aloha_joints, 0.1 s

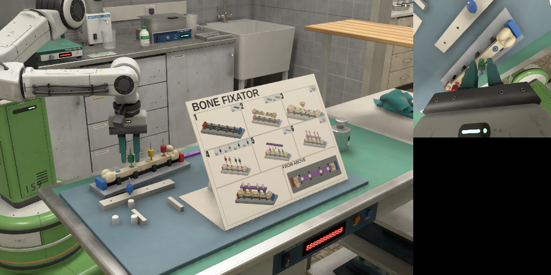R joints 70 74 -100 119 -109 89 92, 672 -48 85, 0 -1 -100, -65 -76 0, 24. Torso joints 474. Base. Camera 1583 -734 599, -63 68 -38, 73 68 0
[1.219, 1.299, -1.753, 2.082, -1.901, 1.553, 1.598, 0.25, 0.474, 0.000, 0.000, 0.000]

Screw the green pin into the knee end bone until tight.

[1.203, 1.364, -1.794, 2.081, -1.866, 1.481, 1.150, 0.25, 0.474, 0.000, 0.000, 0.000]
